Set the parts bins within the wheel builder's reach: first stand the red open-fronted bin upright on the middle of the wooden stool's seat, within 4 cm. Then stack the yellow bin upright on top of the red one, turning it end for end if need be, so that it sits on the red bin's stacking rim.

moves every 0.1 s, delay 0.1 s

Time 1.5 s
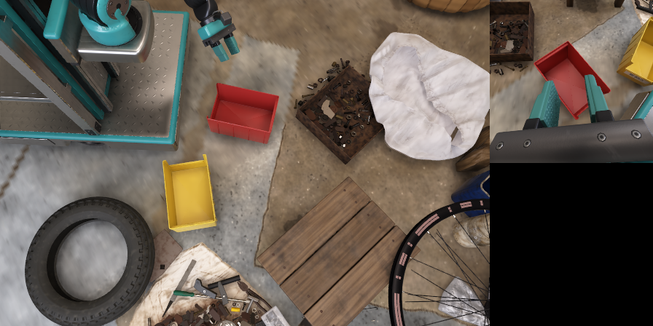C572 R488734411555562444439484423036e466635471

R487557512504479497500
R487555510505478498500
R489550507507477498500
R492541504507480499500
R495529502506485499500
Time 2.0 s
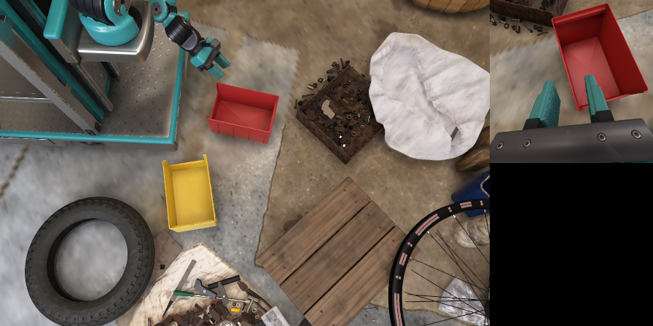C572 R483758415572564472469494405036e448678480

R497517501504490500500
R499507500
hold
hold
R501501500
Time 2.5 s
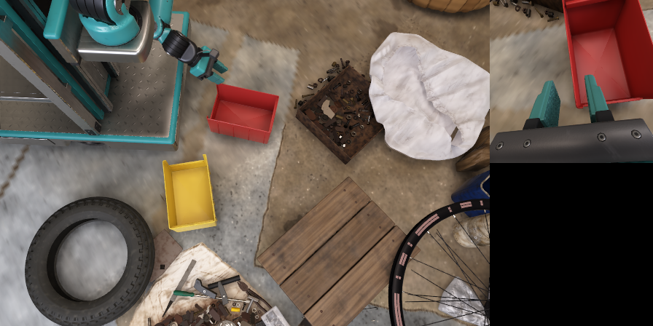C572 R482763415574564481477497403036e445687478

R505507498
R510514497
R513520496
R514523495
R514522496
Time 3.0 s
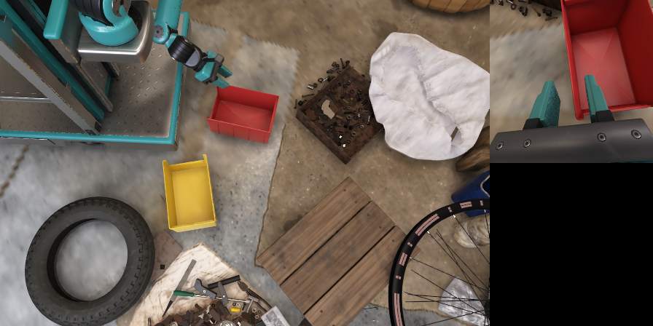C572 R487771413574564481477497403036e455691471

R512520497500499500488
R509517498
R507514498
R504508499
hold
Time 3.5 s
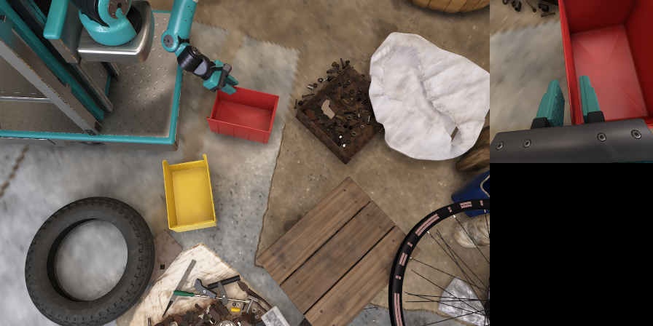C572 R492779412574564481478497402024e463695464

hold
R500499500500500500476
hold
hold
hold
R500499500
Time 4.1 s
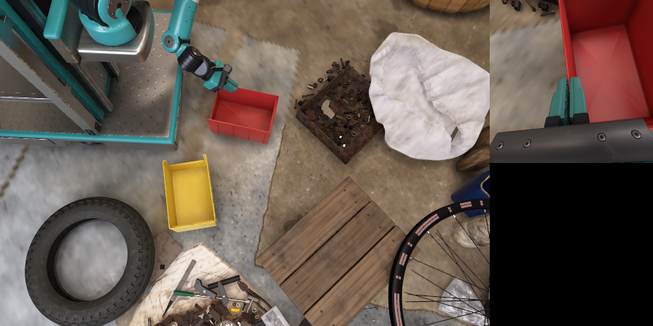C572 R492779412574564482478497402003e463695464

R500492500
R500483500
R500472500
R501462499499501499500
R504456495499503499500
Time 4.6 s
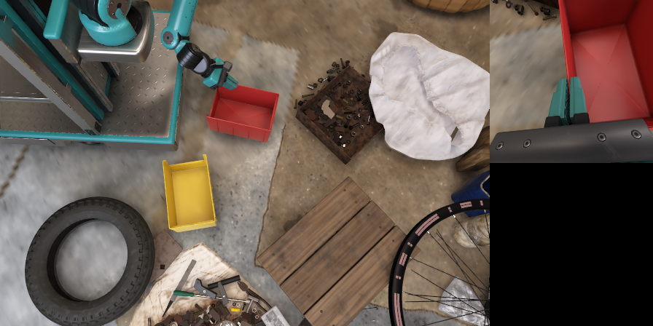C572 R492770412574565482478498403003e465687467

R509456490499506499500
R514459484499509499500
R516464481499511500500
R514471482499510500500
R511479486498507499500
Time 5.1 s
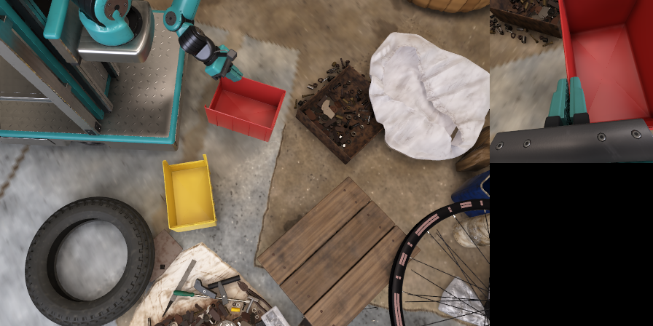C572 R498749405570566472464498407003e481665461

R506490492
hold
R500499500
hold
R501498499
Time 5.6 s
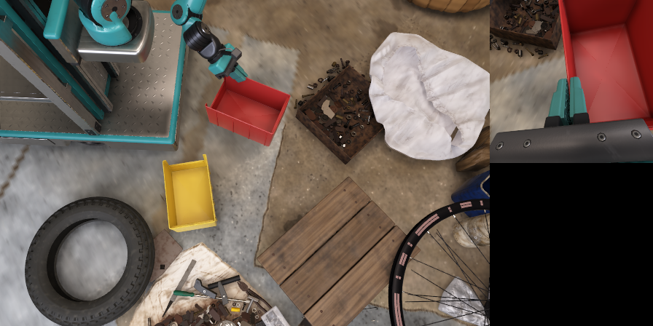C572 R500745402569565468460497408003e483661458

R504493494499502499500
R509486487498505499500
R515477479498508500500
R519470472499510500500
R522465466499511499500
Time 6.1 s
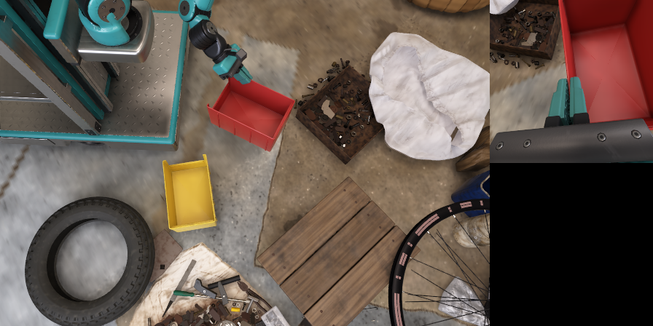C572 R507735392564565459449497414003e493646446

R524462461499512498500
R525461459499512499500
R524461459498511499500
R523462460498510499500
R524463458499509499500
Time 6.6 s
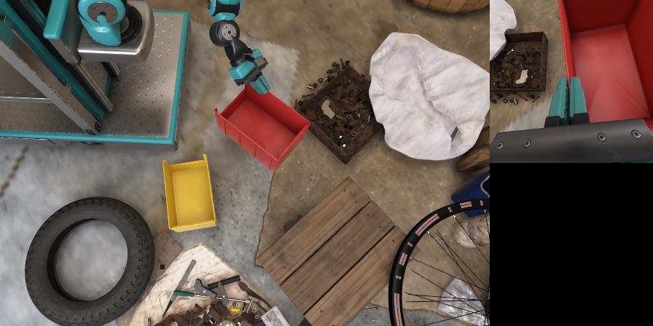C572 R519715370555564446432497427003e494614414

R524464458499508499500
R525465456498508499500
R525467455498507500500
R526470454498506500500
R527473453499506499500
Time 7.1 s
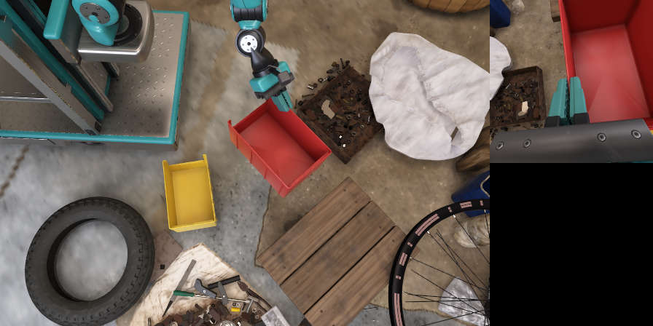C572 R533698346547564439422497437003e484597393

R528477452499506499500
R528481450498506500500
R528485450498505500500
R529488450499504500500
R529491450499504500500
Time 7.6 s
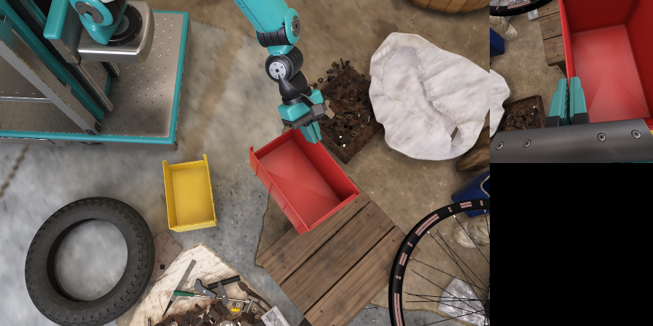C572 R546691322542564436417498444003e483600378

R530495449498504500500
R530498449498504500500
R530502448499504500500
R529506450499503499500
R526513455498503499500
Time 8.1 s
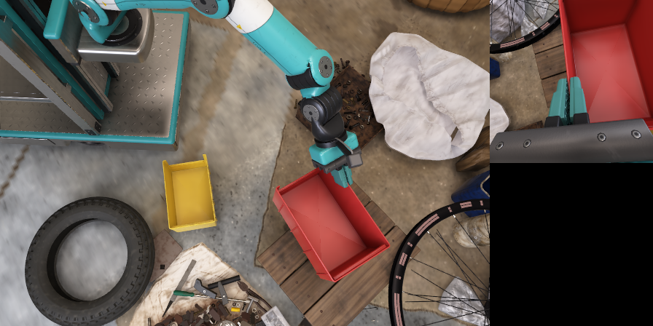C572 R563691292537565433413498450003e489618364

R520518465
R513523479
R506525490
R503522498
R501516501499501500500
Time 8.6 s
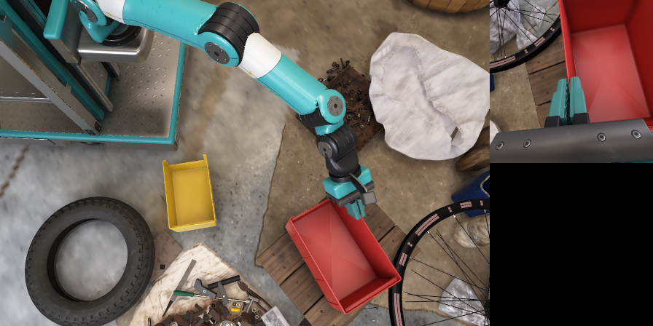C572 R567702283536564432413498452003e493638358

R501509501
R501507501
R500503500499500501500
R500502501
hold
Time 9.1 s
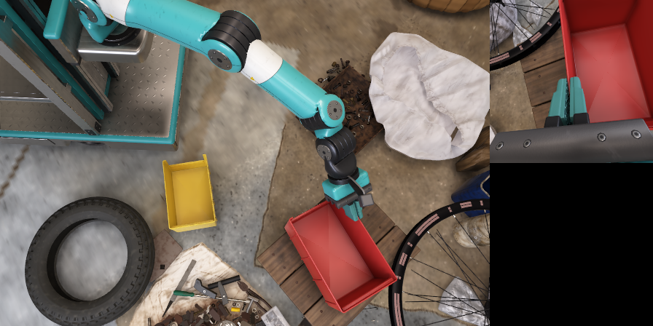C572 R568704283535564432412497452003e494641358

hold
R500499500499500500500
hold
hold
hold
R500500500500500500533
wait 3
R499498502
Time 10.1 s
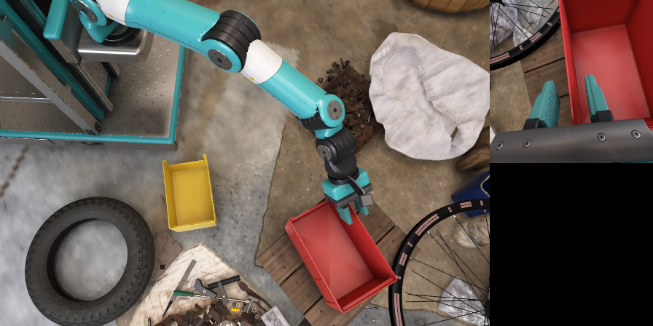C572 R568704283535564432412497452036e494641358

R496492508
R492483516
R487474524
R481471533500502500500
R473477541500505499500
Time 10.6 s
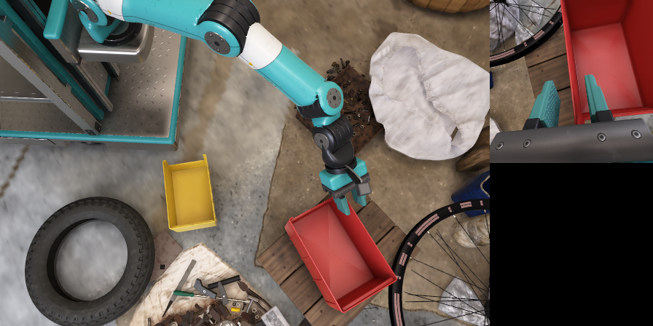C572 R562695293535564431412497453036e491623364

R465490544499507499500
R459505541498507500500
R456517537498507500500
R455525531498507500500
R453530528498507500500
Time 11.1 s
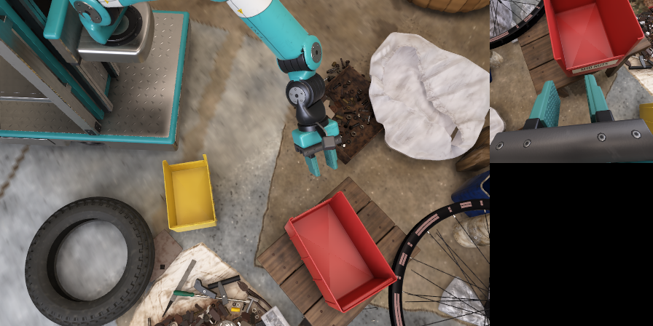C572 R541698314527561426407498464036e489609377

R453534525498506501500
R454535523498505501500
R454537522498505501500
R455536521498505500500
R455536520499505500500
